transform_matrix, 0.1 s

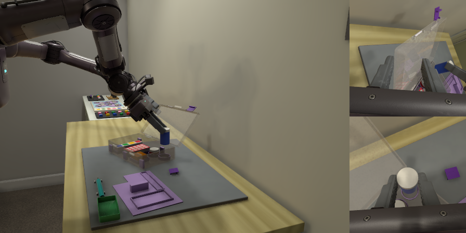R 589 -128 122, 62 -34 -71, -48 -88 1, 32. L 656 80 148, 42 -77 -48, -45 -64 62, 42. Base. Camera 218 -971 375, 43 87 -22, 90 -44 1
right matrix: 0.626 -0.475 0.618 0.589 -0.333 -0.880 -0.339 -0.128 0.705 0.006 -0.709 0.122; gripper: 0.032
left matrix: 0.784 -0.454 0.422 0.656 0.045 -0.637 -0.769 0.080 0.619 0.623 -0.479 0.148; gripper: 0.042
base: 0.000 0.000 0.000

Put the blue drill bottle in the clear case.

right matrix: 0.626 -0.475 0.618 0.590 -0.334 -0.880 -0.339 -0.128 0.705 0.006 -0.709 0.095; gripper: 0.030
left matrix: 0.785 -0.454 0.422 0.656 0.045 -0.637 -0.770 0.079 0.618 0.623 -0.479 0.148
